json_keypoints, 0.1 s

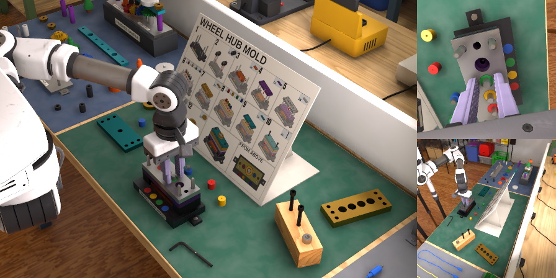R 580 63 963, 0 0 -100, -100 1 0, 22. Base. Camera 56 -748 1861, 47 61 -64, 79 -61 0
{"arm": {"points": [579.7, 62.9, 1082.5, 601.1, 62.4, 962.6, 559.0, 62.8, 962.5]}, "base": [0.0, 0.0, 0.000]}

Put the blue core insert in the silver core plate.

{"arm": {"points": [579.6, 62.9, 1086.1, 601.1, 62.3, 966.1, 559.0, 62.8, 966.0]}, "base": [0.0, -0.2, 0.000]}
